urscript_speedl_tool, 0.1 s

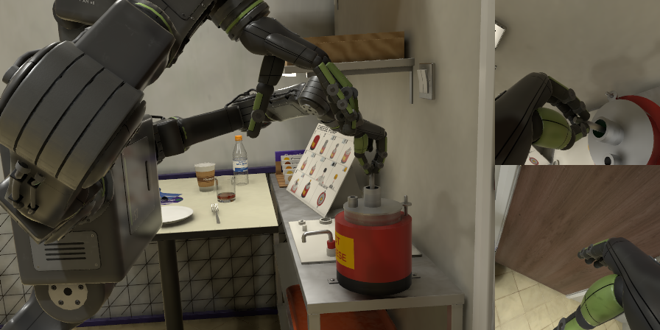R 62 76 624, 0 100 0, 100 0 -6, 96, tips 15 -12 123, 21 106 124, 4 106 125, -13 107 122, -28 104 102. L 260 235 1075, 10 96 25, -92 19 -35, 0, tips 16 -39 124, 24 -54 125, 6 -54 126, -10 -43 56, -22 -42 51. Base. Camera 501, -1 19 98, 100 6 0

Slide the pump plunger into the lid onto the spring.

speedl(in_tool([0.000, 0.000, 0.000, 0.00, 0.00, 0.00]), a=5) # right
rq_move(0) # right
set_thumb([0.000, 0.000, 0.000]) # right
set_index([0.000, 0.000, 0.000]) # right
set_middle([0.000, 0.000, 0.000]) # right
set_ring([0.000, 0.000, 0.000]) # right
set_little([0.000, 0.000, 0.000]) # right
speedl(in_tool([0.001, 0.001, 0.005, 0.00, 0.00, 0.00]), a=5) # left
rq_move(255) # left
set_thumb([-0.004, 0.077, 0.015]) # left
set_index([0.005, -0.058, 0.012]) # left
set_middle([0.005, -0.067, 0.015]) # left
set_ring([0.000, 0.011, 0.031]) # left
set_little([0.002, 0.010, 0.020]) # left
set_base([0.000, 0.000, 0.00])
